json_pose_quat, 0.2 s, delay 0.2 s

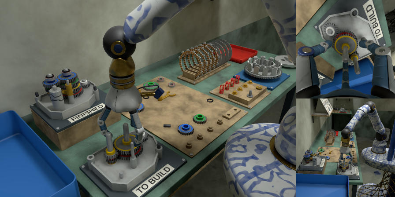R 304 386 90, 1 1 -100, -69 73 1, 76, tips 0 -47 146, 40 23 147, -39 22 146. Base. Camera -231 552 528, 79 -34 -51, -42 -91 -3
{"arm": {"position": [0.304, 0.386, 0.090], "rotation": [0.006, -0.370, 0.929, 0.005], "gripper": 0.076, "thumb": [0.000, -0.047, 0.146], "index": [0.040, 0.023, 0.147], "middle": [-0.039, 0.022, 0.146]}, "base": [0.000, 0.000, 0.000]}

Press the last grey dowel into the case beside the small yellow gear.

{"arm": {"position": [0.304, 0.386, 0.156], "rotation": [0.005, -0.370, 0.929, 0.005], "gripper": 0.082, "thumb": [0.000, -0.048, 0.146], "index": [0.041, 0.024, 0.147], "middle": [-0.042, 0.024, 0.146]}}
